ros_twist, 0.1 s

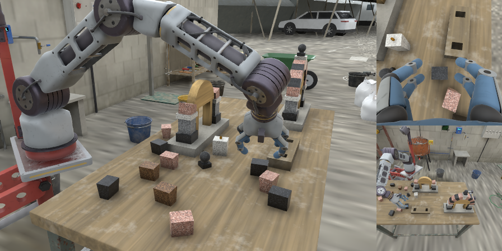R 752 -526 86, 44 37 -82, 63 -77 -1, 65, tips 18 -41 146, 18 41 146, -18 41 146, -18 -41 146. Base. Camera 174 -1028 423, 52 78 -35, 83 -56 0

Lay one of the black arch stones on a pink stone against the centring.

twist: {linear: {x: 0.000, y: 0.000, z: 0.000}, angular: {x: 0.00, y: 0.00, z: 0.00}}
gripper: {position: 0.066}
thumb: {thumb_x: 0.000, thumb_y: 0.000, thumb_z: 0.000}
index: {index_x: 0.000, index_y: 0.000, index_z: 0.000}
middle: {middle_x: 0.000, middle_y: 0.000, middle_z: 0.000}
ring: {ring_x: 0.000, ring_y: 0.000, ring_z: 0.000}
cmd_vel: {linear: {x: 0.000, y: 0.000}, angular: {z: 0.00}}
